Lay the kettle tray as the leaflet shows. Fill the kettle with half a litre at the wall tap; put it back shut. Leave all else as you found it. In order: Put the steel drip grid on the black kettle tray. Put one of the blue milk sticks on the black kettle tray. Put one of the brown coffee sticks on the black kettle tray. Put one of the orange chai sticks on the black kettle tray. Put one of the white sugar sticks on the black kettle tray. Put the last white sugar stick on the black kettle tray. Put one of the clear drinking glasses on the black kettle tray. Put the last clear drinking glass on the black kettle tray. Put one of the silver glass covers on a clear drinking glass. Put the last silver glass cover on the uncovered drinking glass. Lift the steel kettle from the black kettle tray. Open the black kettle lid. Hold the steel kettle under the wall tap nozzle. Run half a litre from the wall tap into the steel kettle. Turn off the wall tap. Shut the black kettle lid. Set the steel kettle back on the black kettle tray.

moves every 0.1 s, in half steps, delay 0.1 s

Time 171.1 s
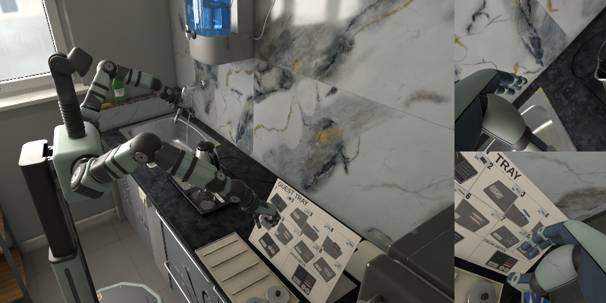C531 R527705483505600503597494522032t513517605i520562606m505562605r492534555e437626476 L440703685500600500420499440081t512519599i517403601m503402600r489401597e360621651

R498498499
hold
R498500499
R498506499 L498504499e502512505
R498516499e504520501 L498516499e502522505
R496526500e502532501 L496528499e504532501
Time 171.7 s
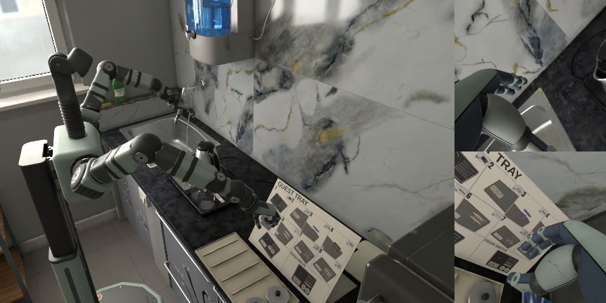C531 R528706482505600503597494522032t513517605i520562606m505562605r492534555e438628476 L440705685500600500420499440081t512519599i517403601m503402600r489401597e359623652

R497536501e502542501 L498538499e504540500
R498548499e506548502 L498546499e506546500
R498550499e507548503 L498548499e507546503
R496542499e504544501 L498544499e506542502
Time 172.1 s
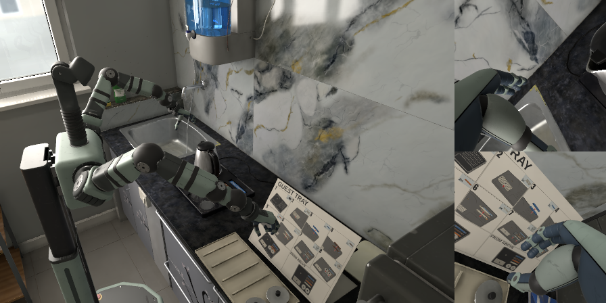C531 R528717483505600503597494522032t513517605i520562606m505562605r492534555e438637476 L440715685500600500420499440081t512519599i517403601m503402600r489401597e360633652

R496534499e502540501 L498536499e504540500
R496534499e502542501 L496536499e504540500
R498538499e504544501 L496538499e504542500
R498538499e503544503 L498538499e504542500
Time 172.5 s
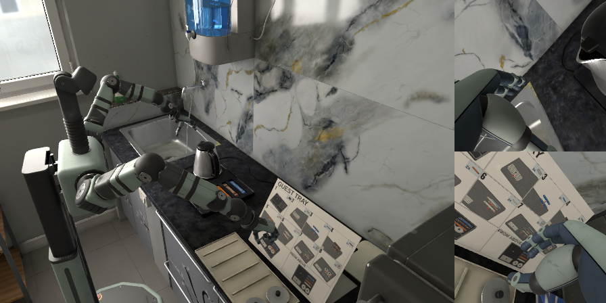C531 R527725483505600503597494522032t513517605i520562606m505562605r492534555e438645476 L439724685500600500420500440081t512519599i517403601m503402600r489401597e360641652

R498538499e503544503 L498538499e504542500
R498538499e503544503 L498538499e504542500
R498538499e504544501 L498538499e504542500
R497538501e502542501 L498538499e504540500
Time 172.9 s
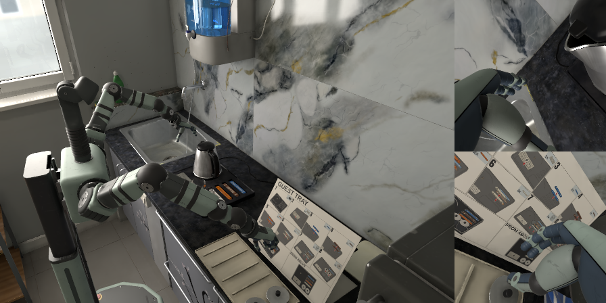C531 R528735483505600503597494522032t513517605i520562606m505562605r492534555e438654476 L440734685500600500420499440081t512519599i517403601m503402600r489401597e360650652

R496536500e501540503 L498536499e504540500
R496536499e501542503 L496536499e505540498
R498538499e503544503 L497538501e504542500
R498538499e504544501 L498540499e504542500
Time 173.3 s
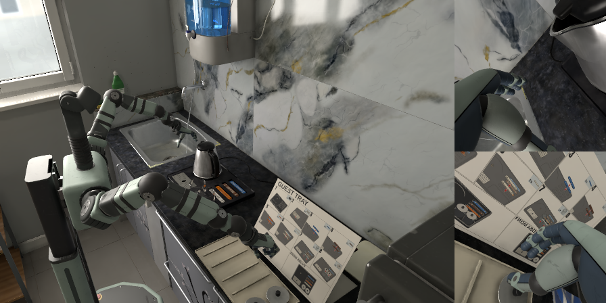C531 R527744483505600503597494522032t513517605i520562606m505562605r492534555e438663476 L440742685500600500420499440081t512519599i517403601m503402600r489401597e360659652

R498532499e501540503 L498534499e503540499
R498522499e499534502 L498522499e501534496
R498510499e499520502 L498508499e501518496
Re502508501
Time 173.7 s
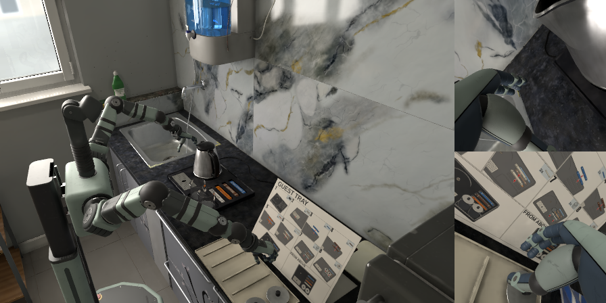C531 R528748482505600503597494522032t513517605i520562606m505562605r492534555e437669476 L440746685500600500420500440081t512519599i517403601m503402600r489401597e359665652

L496500499
hold
hold
hold
